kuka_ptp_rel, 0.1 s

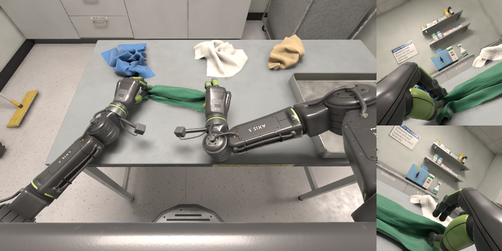R joints 71 25 -118 111 -26 -99 122, 515 -70 851, 78 2 -63, 63 -12 77, 28, tips 15 26 125, 24 68 125, 6 68 126, -10 40 66, -22 39 59. L joints 10 36 -32 107 -32 -18 74, 550 150 842, 71 -32 -63, -63 11 -77, 0, tips 15 -38 125, 26 -48 125, 7 -49 125, -10 -43 56, -22 -42 51. Torso joints 373. Base. Head 0 58. Camera 91 1 1327, 53 0 -85, 0 -100 0

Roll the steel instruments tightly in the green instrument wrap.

R: PTP_REL {A1 0.11, A2 0.30, A3 0.04, A4 0.88, A5 -0.07, A6 -0.47, A7 -0.34}
R: GRIP(58.5)
